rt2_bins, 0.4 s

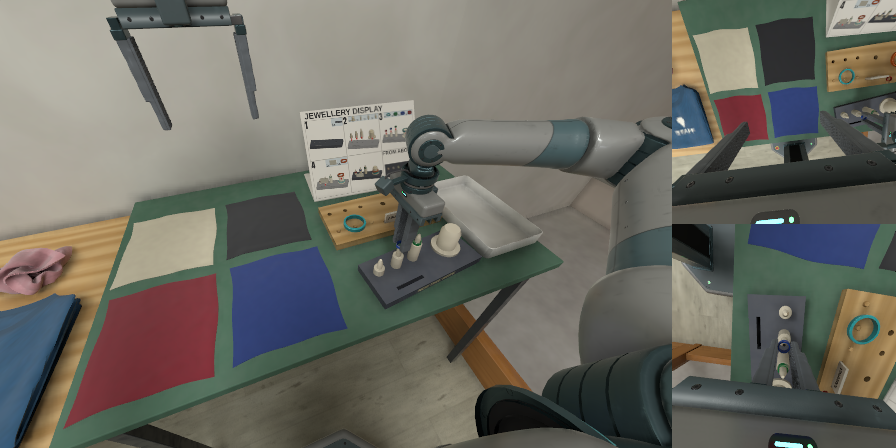R 470 -325 113, 0 0 -100, 100 1 0, 22. L 612 16 410, 0 0 -100, 0 -100 0, 128. Base. Head -20 43. Camera 133 -31 566, 68 -25 -68, -34 -94 0

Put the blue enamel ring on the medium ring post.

0 127 128 113 128 128 128 216 128 128 128 128 128 128 0 128 128 128 128 128
